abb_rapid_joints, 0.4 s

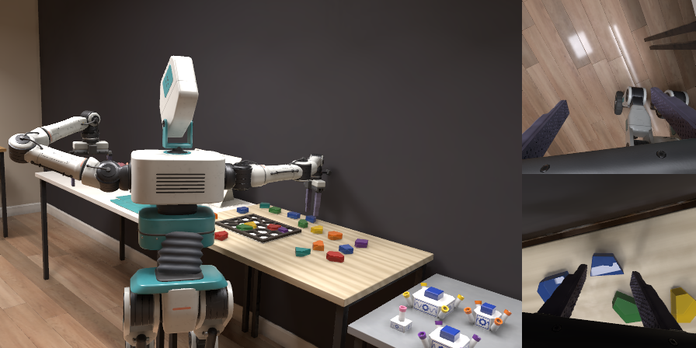R joints 91 72 -90 41 -90 91 -130, 408 -700 54, 0 1 -100, -99 -15 0, 68. L joints 142 72 -111 122 -61 106 -115, 320 320 227, 0 0 -100, 24 -97 0, 128. Torso joints 282. Base. Camera -1645 178 656, 94 -28 -19, -27 -96 5
T_ROB_R: MoveAbsJ [90.9,72.5,-89.8,41.2,-89.9,91.3,-129.8], vmax, fine, tool0;
T_ROB_R: g_MoveTo 67.6;
T_ROB_L: MoveAbsJ [142.2,72.0,-110.9,121.6,-61.4,106.2,-115.2], vmax, fine, tool0;
T_ROB_L: g_MoveTo 128.0;
Set_torso [281.6];
Set_base [0.0,0.0,0.0];

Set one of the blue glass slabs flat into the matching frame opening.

T_ROB_R: MoveAbsJ [90.1,72.2,-90.0,41.0,-90.0,90.0,-129.9], vmax, fine, tool0;
T_ROB_L: MoveAbsJ [142.2,71.9,-111.0,121.5,-61.4,106.2,-115.2], vmax, fine, tool0;
Set_base [-0.1,0.0,0.0];
